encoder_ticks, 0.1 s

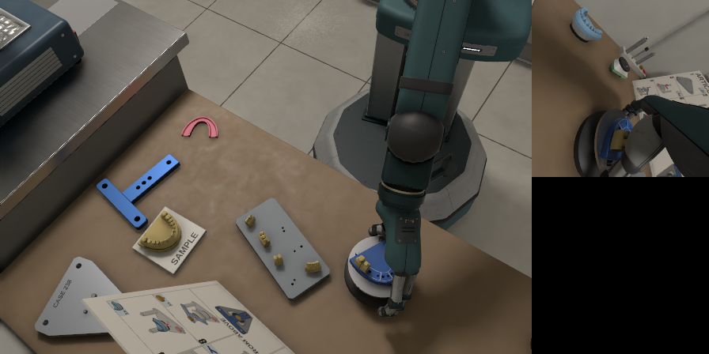R joints -6 32 98 10 -26, 686 68 37, 13 -26 -96, 89 46 0, 96, tips 15 -20 119, 21 113 120, 4 112 122. Torso joints 491. Camera 987 71 797, -45 -27 -85, -39 92 -9
1976,2415,3163,2156,1747,96,15,-20,119,21,113,120,4,112,122,491

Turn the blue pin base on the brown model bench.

1975,2415,3163,2156,1747,96,15,-19,119,21,107,124,4,108,125,491
